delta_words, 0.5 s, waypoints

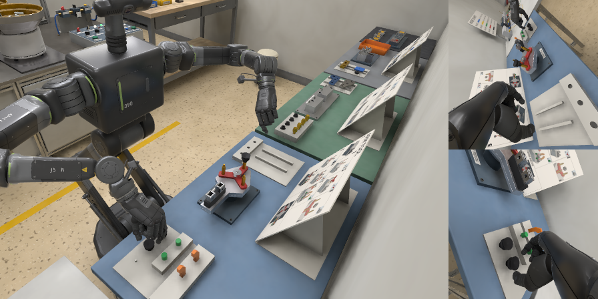R -156 710 470, -5 94 -34, 99 0 -14, 24, tips 15 20 124, 15 74 125, 6 43 74, -10 40 66, -21 39 60. L 209 608 903, 39 91 -15, 36 0 93, 29, tips 15 -16 125, 15 -77 125, 7 -43 74, -10 -40 66, -22 -39 59. Base. Camera 1613, 5 63 78, 100 -7 0

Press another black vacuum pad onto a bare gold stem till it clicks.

R left 1 down 21 near 1 tipaway 0 close 4t500503500i500496500m500501500r500500500l500500500 L right 0 tipaway 0 open 1t500501500i500500499m500499500r500501500l500500500 B500500500
